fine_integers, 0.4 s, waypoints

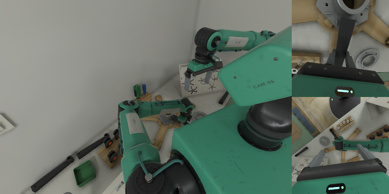R 381 -144 468, 0 -1 -100, 0 100 -1, 110. L 461 -194 59, 7 -15 -99, 40 -90 16, 31. Base. Camera -2 282 852, 70 -29 -65, -42 -90 -5
38135,-14390,46765,-7,-31402,106,11000,46055,-19443,5868,29194,6124,635,3080,0,0,0

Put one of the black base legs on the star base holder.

38125,-14352,46774,-10,-31401,16,11000,46019,-19264,5884,29193,6125,629,2089,16,42,3
